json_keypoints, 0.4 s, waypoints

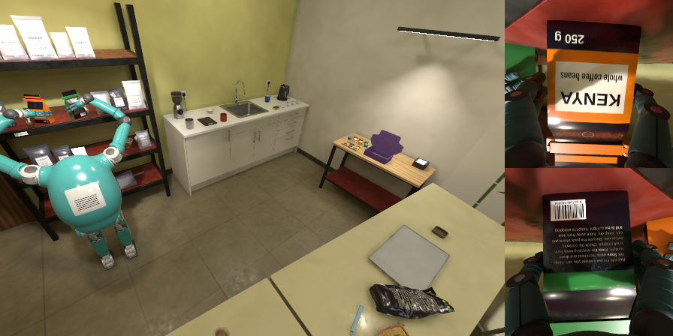R 631 -110 460, 73 46 -52, -53 85 0, 124, tips 0 -71 145, 12 70 146, -12 70 146. L 622 118 458, 79 -50 -34, 53 85 0, 124, tips 0 71 146, 12 -70 147, -12 -70 147. Base. Camera -1620 -195 1227, 62 -53 -59, -60 -79 8
{"right": {"points": [544.4, -165.0, 522.3, 669.7, -171.5, 460.1, 593.1, -49.1, 460.5], "thumb": [0.0, -71.4, 145.1], "index": [11.5, 70.2, 146.4], "middle": [-11.5, 70.0, 146.5]}, "left": {"points": [526.3, 178.1, 499.5, 659.8, 178.8, 457.9, 583.2, 57.1, 458.5], "thumb": [0.0, 70.7, 145.7], "index": [11.5, -70.4, 147.0], "middle": [-11.5, -70.1, 146.7]}, "base": [0.0, 0.0, 0.000]}

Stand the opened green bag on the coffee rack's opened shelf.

{"right": {"points": [440.0, -214.1, 537.5, 566.1, -220.4, 476.7, 489.2, -97.7, 476.9], "thumb": [0.0, -71.5, 145.1], "index": [11.5, 70.1, 146.4], "middle": [-11.5, 69.9, 146.6]}, "left": {"points": [423.0, 227.0, 514.0, 556.9, 227.6, 473.6, 480.5, 106.0, 474.0], "thumb": [0.0, 70.7, 145.6], "index": [11.5, -70.1, 147.1], "middle": [-11.5, -70.5, 146.7]}}
